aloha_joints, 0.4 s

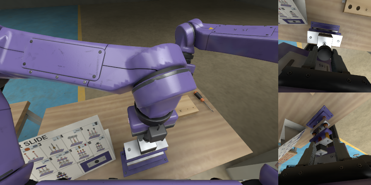R joints 143 32 47 98 121 115 24, 392 -128 376, -48 16 -86, -32 -95 0, 50. L joints 131 18 97 118 99 107 82, 234 -26 393, 0 0 -100, 23 -97 0, 38. Torso joints 749. Base. Head 0 50. Camera 127 0 701, 64 0 -77, 0 -100 0
[2.278, 0.306, 1.699, 2.059, 1.731, 1.865, 1.423, 0.41, 2.502, 0.553, 0.827, 1.708, 2.116, 2.000, 0.413, 0.54, 0.749, 0.000, 0.000, 0.000, -0.001, 0.872]

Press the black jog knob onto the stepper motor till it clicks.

[2.214, 0.298, 1.654, 2.133, 1.695, 1.771, 1.505, 0.30, 2.502, 0.553, 0.827, 1.709, 2.116, 1.999, 0.414, 0.54, 0.749, 0.000, 0.000, 0.000, -0.001, 0.872]
